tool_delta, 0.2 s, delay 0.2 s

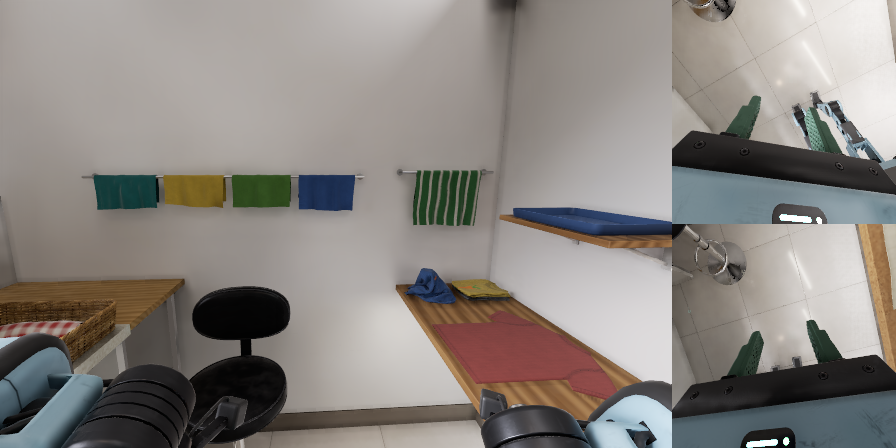R 148 399 259, 1 91 42, 100 -1 0, 59. L -129 397 220, 10 98 14, 80 0 -59, 60. Base. Head 0 10. Camera 1430, 0 18 98, 100 0 0

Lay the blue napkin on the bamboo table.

R499501499500500500500 L499501499500500500500 B561508533
